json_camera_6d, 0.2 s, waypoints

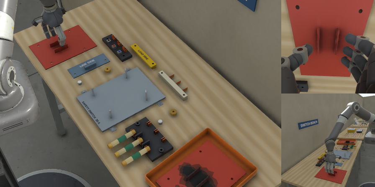R -406 -274 2070, 4 66 75, -56 -61 56, 68, tips 0 -47 175, 30 44 178, 0 44 178, -30 44 178. Base. Camera 2293, -4 -66 -75
{"arm": {"position": [-0.406, -0.274, 2.070], "rotation": [-0.830, 0.442, -0.340, -0.556, -0.612, 0.562], "gripper": 0.068, "thumb": [0.000, -0.047, 0.175], "index": [0.030, 0.044, 0.178], "middle": [0.000, 0.044, 0.178], "ring": [-0.030, 0.044, 0.178]}, "base": [0.000, 0.000, 0.000]}

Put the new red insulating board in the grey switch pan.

{"arm": {"position": [-0.405, -0.266, 2.078], "rotation": [-0.829, 0.444, -0.340, -0.558, -0.615, 0.558], "gripper": 0.069, "thumb": [0.000, -0.048, 0.175], "index": [0.030, 0.045, 0.178], "middle": [0.000, 0.045, 0.178], "ring": [-0.030, 0.045, 0.178]}, "base": [0.000, 0.000, 0.000]}
